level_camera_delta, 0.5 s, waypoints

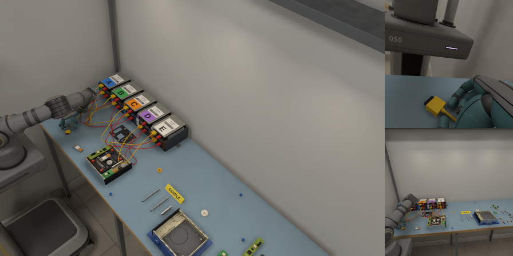R -524 1204 1088, 3 87 -49, -99 -4 -14, 9, tips 14 24 90, 14 55 92, 5 37 62. Base. Camera 1203, 7 72 70, 99 -10 0

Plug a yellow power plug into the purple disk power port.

R500501500500500500493t500504500i501494499m500500499 B500500500
